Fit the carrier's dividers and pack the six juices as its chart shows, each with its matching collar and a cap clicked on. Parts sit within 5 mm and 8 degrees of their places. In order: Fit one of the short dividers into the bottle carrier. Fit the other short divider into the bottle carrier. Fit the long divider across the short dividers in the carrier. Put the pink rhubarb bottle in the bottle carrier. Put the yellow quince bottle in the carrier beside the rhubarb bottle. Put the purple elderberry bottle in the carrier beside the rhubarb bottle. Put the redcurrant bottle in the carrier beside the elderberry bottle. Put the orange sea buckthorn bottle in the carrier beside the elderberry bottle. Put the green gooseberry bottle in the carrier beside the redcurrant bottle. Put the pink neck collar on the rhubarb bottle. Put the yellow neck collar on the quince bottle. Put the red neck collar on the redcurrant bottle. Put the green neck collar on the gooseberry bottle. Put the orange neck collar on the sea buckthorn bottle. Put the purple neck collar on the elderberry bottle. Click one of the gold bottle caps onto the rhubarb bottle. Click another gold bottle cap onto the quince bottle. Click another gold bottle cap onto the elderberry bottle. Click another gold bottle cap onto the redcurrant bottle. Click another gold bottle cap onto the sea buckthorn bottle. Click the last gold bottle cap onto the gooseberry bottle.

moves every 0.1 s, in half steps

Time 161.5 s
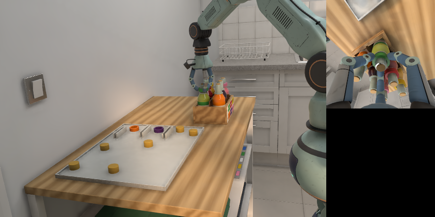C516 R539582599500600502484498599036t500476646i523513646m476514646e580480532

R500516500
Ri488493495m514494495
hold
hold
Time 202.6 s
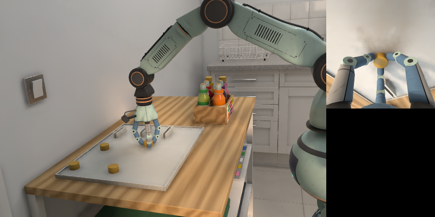C516 R478614532500600501483499598032t500477647i521512647m479512647e544499507

Rt500513494i484490492m516491492
R500498500t500516492i481489489m519489489
R500490500m518490490
R504476502
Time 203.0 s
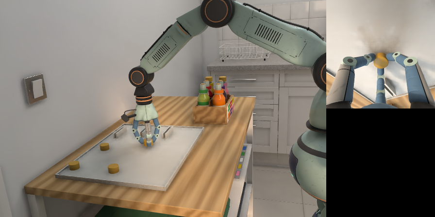C516 R478612532500600501483499598029t500478646i520512646m481511646e544499506

R522462520i482489490
R543454539i482488490
R559450556i481488490m518489490
R567452562
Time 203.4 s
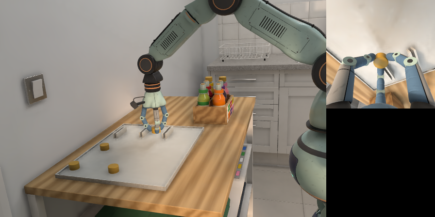C516 R488602541499600501483499598029t500478646i520512646m481511646e551491509

R570454566t500516493i480488489m519489489
R570456566t500517492i479487488m521488488
R570458566
R572456567
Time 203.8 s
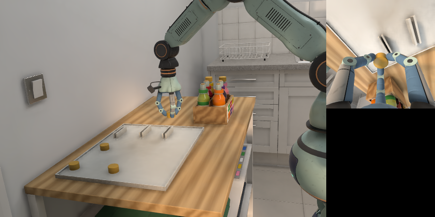C516 R503592556499600501483499598029t500478646i520512646m481511646e562482514

R570458566
R570458566
R570458566
R572456567
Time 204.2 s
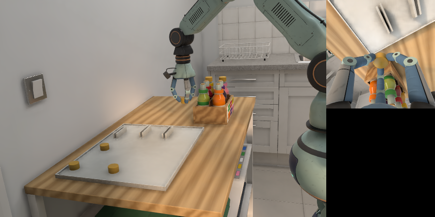C516 R519583571500600501483499599029t500478646i520512646m481511646e572476518

R573458565
R572458567
R570458566
R570458566
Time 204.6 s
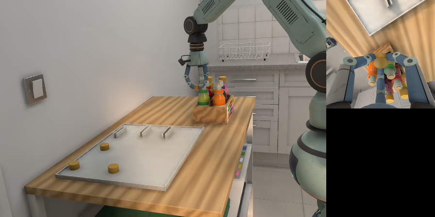C516 R535574585500600501483499598029t500478646i520512646m481511646e580473521

R570458566
R572458567
R572464567
R572470567
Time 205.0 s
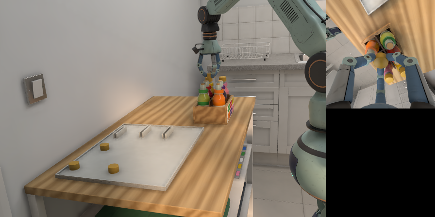C516 R550565600500600501483499599029t500478646i520512646m481511646e587472526

R567488562
R559504556
R533518532
R511524510i480486488m520489489
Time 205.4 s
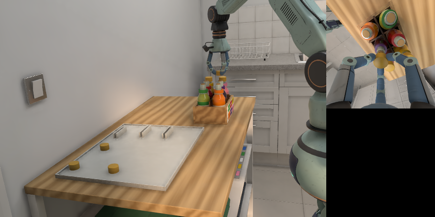C516 R561567609500600501483499599029t500478646i520512646m481511646e591475532

R500518500
hold
hold
hold
hold
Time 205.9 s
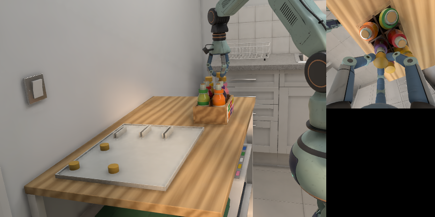C516 R561568609500600501483499599029t500478646i520511646m481512646e591475533

R500512500
R500524500
R500528500
R500524500
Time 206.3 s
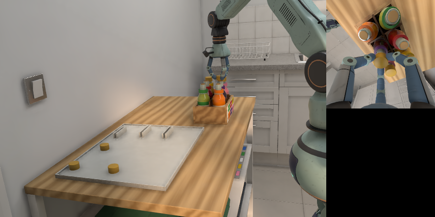C516 R561572609501600501483499599029t500478646i520511646m481512646e590476534

R500514500
hold
hold
R500514500t500520490i475484484m524485485
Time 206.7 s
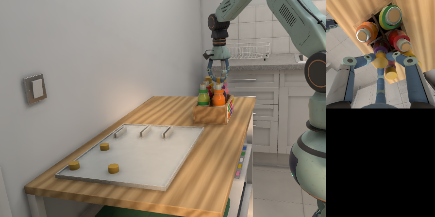C516 R561574609500600501483499599029t500478646i520511646m481512646e590477534

R500526500t500529484i466479474m533480475
R499530502t500530482i465479472m534480473
R500530500
R500530500i464480473m534480474
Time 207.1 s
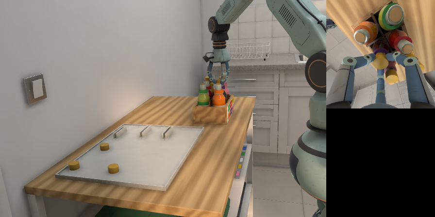C516 R561577609500600502483498598028t500479645i520511645m482511644e590478535

hold
hold
R499510502t500516493i480488490m519489490
R499496502t500500501i499500500m501500500
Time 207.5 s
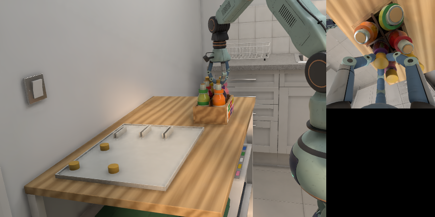C516 R561577609500600502483498599028t500479645i520512645m482512645e590478535

R499496502t500498500i501501500m499501500
R500496500t500496500i503502500m497502500
R500488500
R498476499t500501499i499499499m501499499
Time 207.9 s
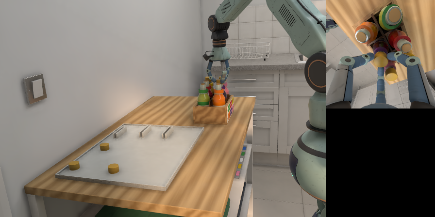C516 R560575609500600501483499599036t500475646i523513646m479513645e590477535

R491460491t500496500i503501500m497502500
R482450478t500495501i504502501m495502501
R460466454
R439488430t500497501i503502501m496502501
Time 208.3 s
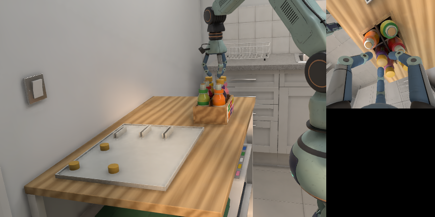C516 R554567602500600502483498599044t500470646i526515646m475515646e590473529

R430506421
R429516418t500499500
R429520418t500499500
R429522418
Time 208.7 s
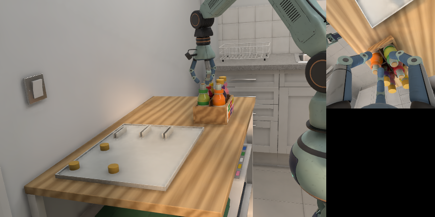C516 R538570584501600502483498599046t500469646i527516646m473516646e585470520

R430524421
R428524420
R430524421
R431524419
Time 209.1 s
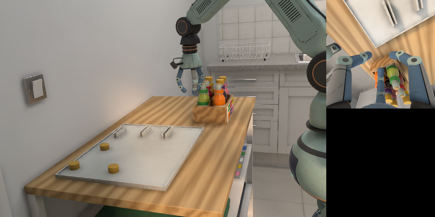C516 R523575566501600502483498599046t500469647i527516646m473516646e578470514

R430524421
R430524421
R431524419
R431522419
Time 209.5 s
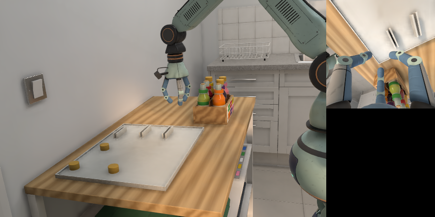C516 R508581548501600502483498599046t500469647i527516646m473516646e571472508

R430522421
R428524420
R430524421
R428524420
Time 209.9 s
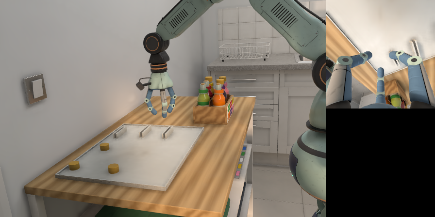C516 R492586531500600502483498599047t500469647i527516646m473516646e562477503

R430524421
R431524419
R430522421
R430522421
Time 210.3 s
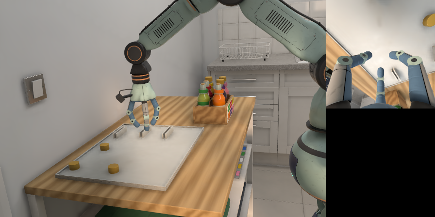C516 R476591513500600502483499598047t500469647i527516646m473516646e552484496

R431524419
R431524419
R428526420
R431528423
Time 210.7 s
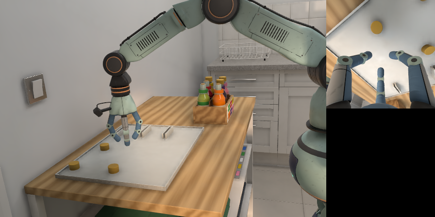C516 R461596495500600501483499599047t500469647i527516646m473516646e541496488

R436532426
R446534438
R469534464
R490532488
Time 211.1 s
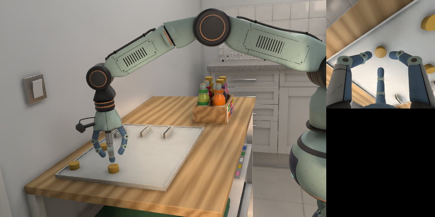C516 R452604484500600501483499599047t500469647i527516646m473516646e534510482

R500518500
R502508501
hold
hold
R499500502
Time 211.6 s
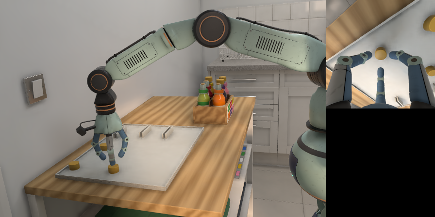C516 R452605484500600501483499599047t500469647i527516646m473516646e533511482

hold
R500502500
R500510500
R498520499
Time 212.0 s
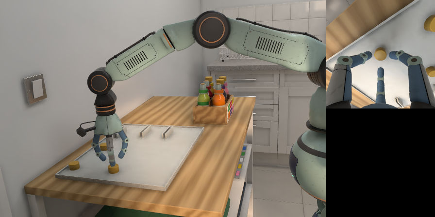C516 R452607484500600501483499599047t500469647i527516646m473516646e533512482

R498528499
R500532500t500505500i496498500m503498500
R500528500
R500520500t500505500i496498500
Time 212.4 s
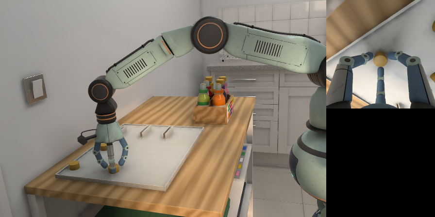C516 R451613484500600501483499599040t500473647i524514646m476514646e532515482

R500510500t500505500i496498500m503498500
Rt500505500i496498500m503498500
Rt500505500i496498500m503498500
Rt500505500i496497500m503498500
Rt500503499i496497499m503498499
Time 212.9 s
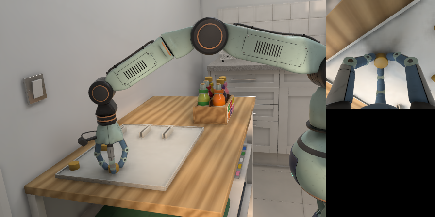C516 R452614484500600501483499599032t500478647i521513647m478513647e531516482

Rt500510496i488492494m512493495
R500498500t500516492i480488488m520488489
R500488500t500518491i477486487m522487488
R502476505i478487487
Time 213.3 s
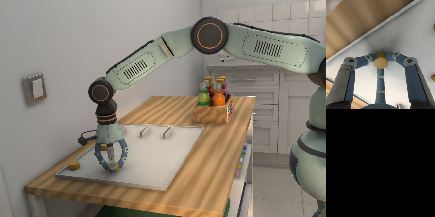C516 R452613484500600501483499599029t500479646i519512646m479512646e532515482

R520464528i479487488
R540458555
R554460576t500514493i482489490m519490490
R559466583t500512494i484490491m517492492
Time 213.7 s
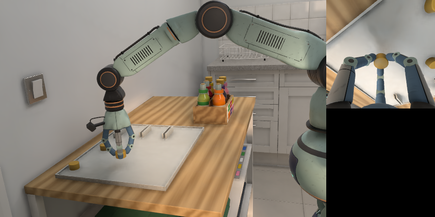C516 R459605495499600501483499598029t500480646i519512646m479512646e537503487

R562468587t500511495i485491493m516493493
R563470585t500513494i483490491m518491491
R563470585
R562470587t500514494i482489490m519490491
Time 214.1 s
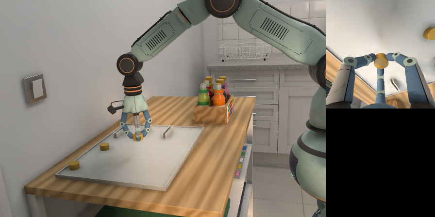C516 R472598513499600501483499598029t500479646i519512646m479512646e546491496

R563470589t500515493i481489489m520490490
R562472587t500516492i480488488m521489489
R561472584t500517492i478488488m522488488
R563470585i479488488
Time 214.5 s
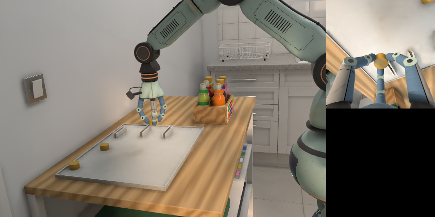C516 R486591533499600501483499598029t500480646i519512646m479512646e555483504

R562470587t500516492
R562470587
R561472584
R560472586t500514494i482489491m519491491
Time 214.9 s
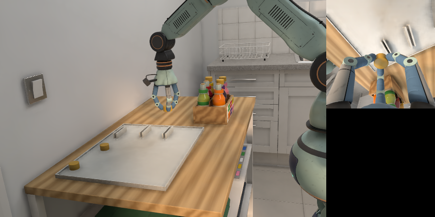C516 R500585552499600501483499598029t500480646i519512646m479512646e564478511

R560472586t500512495i484490492m517492492
R562470587t500511496i485491493m516493493
R562470587t500511495
R561472584
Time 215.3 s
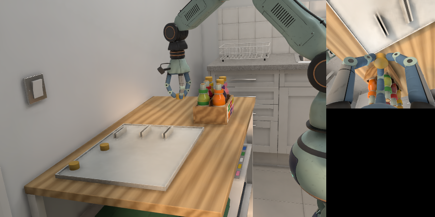C516 R513578571500600501483499599029t500479646i520512646m479512646e571476518

R563472585t500512494i483491491m517492492
R562470587
R562472587
R563472585t500513495i482490491m518491492
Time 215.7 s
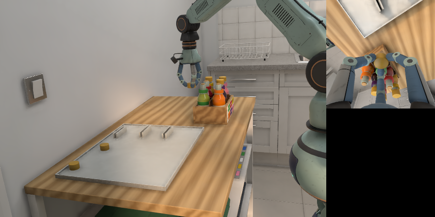C516 R527572590500600501483499599029t500479646i519512646m479512646e577477525

R562472587
R559474583
R558480580t500514494i481489490m519490491
R553488573
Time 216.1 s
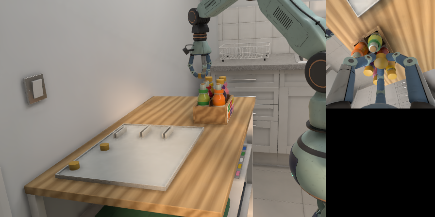C516 R541566608500600501483499599029t500479646i519512646m479512646e582481535

R534504548t500515493i480489489m520490490
R513518520m521489489
R503514504t500516492i478488487m522489488
R500506500
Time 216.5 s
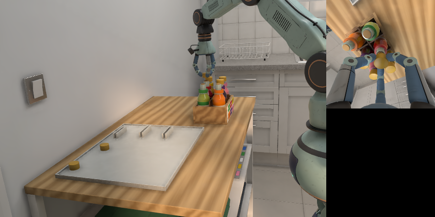C516 R545568615500600501483499599029t500480646i519512646m479512646e583484539

R500502500
hold
hold
hold
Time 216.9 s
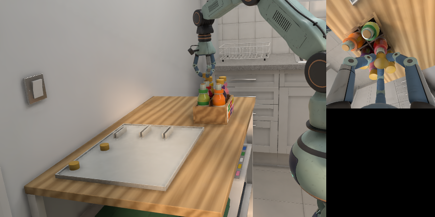C516 R545569615500600501483499599029t500480646i519512646m479512646e583484539

R499514497t500524487i469482479m532483479
R497530496t500528483i464480472m536480473
R498538499m537480472
R500540500t500528483i464479472
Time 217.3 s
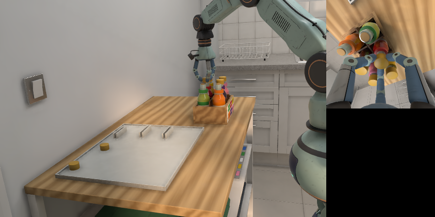C516 R545575614500600501483499599028t500481645i519512646m479512646e583485540

R500536500t500523488i469482479m532484479
R500530500t500519490i473485483m528486483
R500530500t500523487i470482480m529483481
R499528502t500526485i467480476m532481478
Rt500528483i465479473m536479474
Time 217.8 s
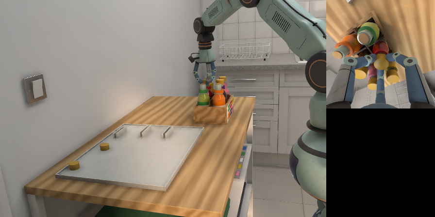C516 R545577614500600502483498598028t500481645i519511645m479511645e582486540

hold
R500524500t500522488i472483482m528484483
R499510502t500508497i489494496m511494496
R499498502t500499500i501500500m499500500
R500496500t500497500i502501500m498501500
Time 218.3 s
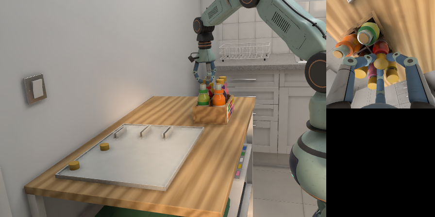C516 R545576614500600501483499599030t500479645i520512646m478512645e582486540

R500496500t500496500i503502500m497502500
R500488500
R498476499t500495500i503502500m497502500
R494460495t500495501i504502501m498502501
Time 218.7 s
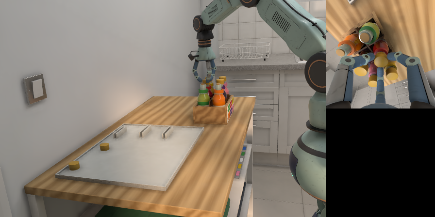C516 R545574614500600501483499599038t500475645i523514646m475514645e583485539

R480452486t500495501
R453468463499500502500t500496501i503501501m499501501
R427490444501498503500
R418508437501498503500m499501500
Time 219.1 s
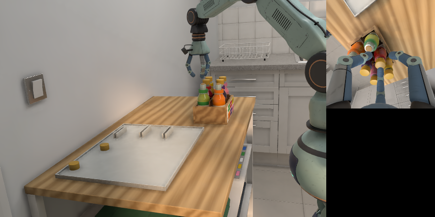C516 R535567607499600502482498598045t500469646i526515647m473515646e580482534

R418520437500500504500
R418526437500500504500i501500500
R418526439502498505500
R417528439502498505500
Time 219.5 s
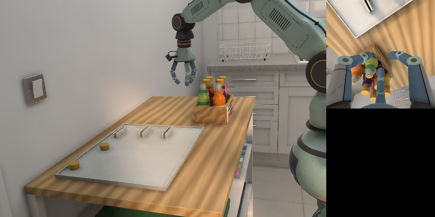C516 R517572593496600503482497598047t500469646i527515647m473516646e573482528

R418528437502500505500
R419528438502500505500
R419528438499498506500
R418528439499498506500
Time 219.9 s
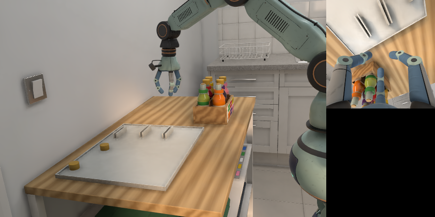C516 R499578579493600504481495598047t500469646i527515647m473516646e565485523

R418528439502498505500
R419528438502498505500
R418526437501498507500
R419528438501498507500
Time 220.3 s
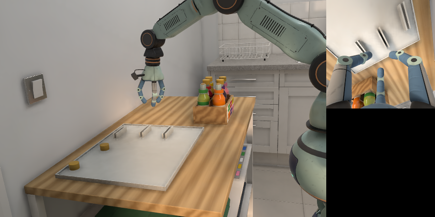C516 R481584565489599504480493598047t500469646i527515647m473516646e556491518

R419528438502498505500
R418528439502500505500
R418528439502500505500
R419528438502498505500
